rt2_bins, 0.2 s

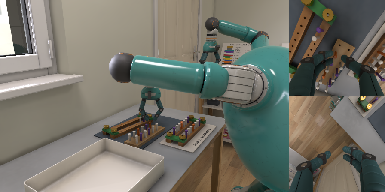R 349 -348 252, -1 -1 -100, 68 74 -1, 29, tips 0 -24 145, 12 23 147, -12 23 147. L 474 74 72, 0 1 -100, -92 -39 0, 19, tips 0 19 146, 12 -17 146, -12 -17 147. Base. Camera -55 900 445, 54 -80 -27, -83 -56 -2

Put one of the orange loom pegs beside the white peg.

0 128 128 128 128 128 128 195 128 128 128 128 128 128 128 128 128 128 129 121 128 128 128 216 128 128 128 128 128 128 128 128 128 128 128 128
